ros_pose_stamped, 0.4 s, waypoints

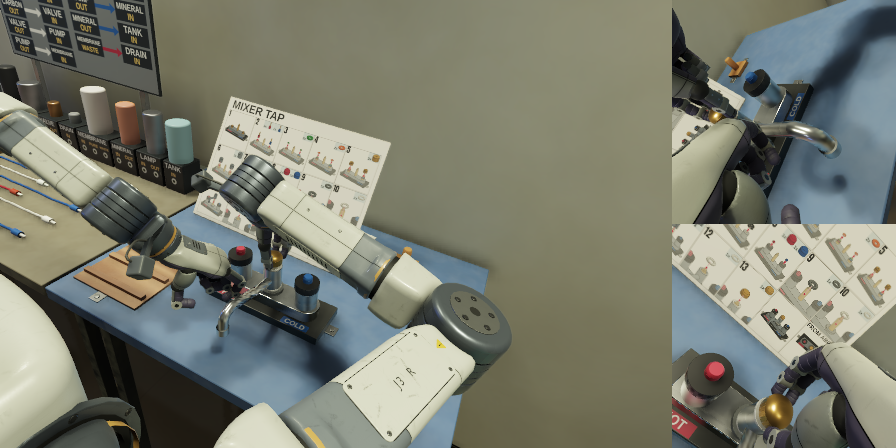R 536 -1 124, 0 0 -100, 100 9 0, 27, tips 14 24 124, 24 67 125, 6 66 125, -11 43 56, -22 42 51. L 409 48 78, 0 0 -100, -76 65 0, 27, tips 16 -18 107, 16 -76 108, 6 -44 74, -10 -41 66, -22 -39 59. Base. Camera 38 -308 576, 79 31 -53, 43 -89 12
right_pose: {position: {x: 0.5359, y: -0.0014, z: 0.1241}, orientation: {x: -0.675, y: -0.738, z: -0.001, w: 0.000}}
right_gripper: {position: 0.0271}
right_thumb: {thumb_x: 0.0136, thumb_y: 0.0240, thumb_z: 0.1244}
right_index: {index_x: 0.0240, index_y: 0.0668, index_z: 0.1253}
right_middle: {middle_x: 0.0057, middle_y: 0.0655, middle_z: 0.1251}
right_ring: {ring_x: -0.0106, ring_y: 0.0425, ring_z: 0.0561}
right_little: {little_x: -0.0221, little_y: 0.0419, little_z: 0.0509}
left_pose: {position: {x: 0.4092, y: 0.0475, z: 0.0775}, orientation: {x: -0.421, y: 0.907, z: -0.002, w: 0.001}}
left_gripper: {position: 0.0266}
left_thumb: {thumb_x: 0.0160, thumb_y: -0.0182, thumb_z: 0.1065}
left_index: {index_x: 0.0161, index_y: -0.0758, index_z: 0.1078}
left_middle: {middle_x: 0.0061, middle_y: -0.0438, middle_z: 0.0739}
left_ring: {ring_x: -0.0098, ring_y: -0.0405, ring_z: 0.0656}
left_little: {little_x: -0.0215, little_y: -0.0390, little_z: 0.0594}
base: {forward: 0.0000, left: 0.0000, turn_left: 0.000}

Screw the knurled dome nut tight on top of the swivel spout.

right_pose: {position: {x: 0.5438, y: 0.0011, z: 0.1258}, orientation: {x: -0.679, y: -0.735, z: -0.001, w: 0.000}}
right_gripper: {position: 0.0482}
right_thumb: {thumb_x: 0.0146, thumb_y: 0.0140, thumb_z: 0.1243}
right_index: {index_x: 0.0239, index_y: 0.0777, index_z: 0.1251}
right_middle: {middle_x: 0.0057, middle_y: 0.0773, middle_z: 0.1249}
right_ring: {ring_x: -0.0106, ring_y: 0.0405, ring_z: 0.0620}
right_little: {little_x: -0.0211, little_y: 0.0399, little_z: 0.0559}
left_pose: {position: {x: 0.4093, y: 0.0469, z: 0.0775}, orientation: {x: -0.421, y: 0.907, z: -0.001, w: 0.001}}
left_gripper: {position: 0.0262}
left_thumb: {thumb_x: 0.0156, thumb_y: -0.0174, thumb_z: 0.1070}
left_index: {index_x: 0.0161, index_y: -0.0759, index_z: 0.1077}
left_middle: {middle_x: 0.0061, middle_y: -0.0438, middle_z: 0.0740}
left_ring: {ring_x: -0.0098, ring_y: -0.0405, ring_z: 0.0658}
left_little: {little_x: -0.0209, little_y: -0.0395, little_z: 0.0595}
base: {forward: 0.0000, left: -0.0001, turn_left: 0.000}
